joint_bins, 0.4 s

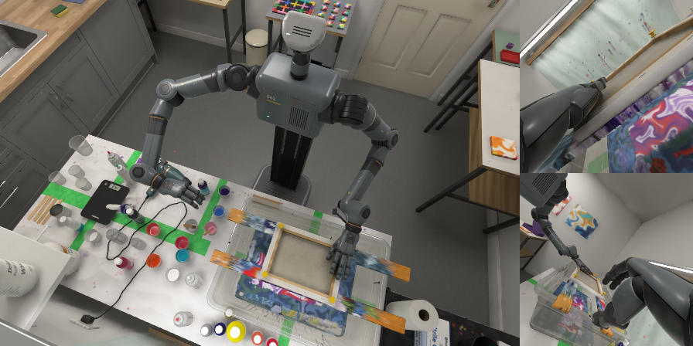R joints 41 70 -59 77 -15 72 72, 538 -204 365, 0 63 -77, 1 77 63, 55, tips 17 11 124, 27 82 125, 6 83 125, -16 82 121. L joints -29 41 -6 112 -9 -18 48, 476 397 192, 44 3 -90, -90 -5 -44, 28, tips 58 -103 73, 33 -143 97, 6 -153 101, -22 -144 97. Torso joints 801. Base. Camera 804 179 1365, -42 -18 -89, -41 91 1

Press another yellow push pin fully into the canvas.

129 126 127 126 128 128 128 145 128 128 128 128 128 128 128 128 128 128 128 128 149 189 118 129 175 134 133 76 128 128 128 128 128 128 128 128 128 128 128 128 129 128 128 128
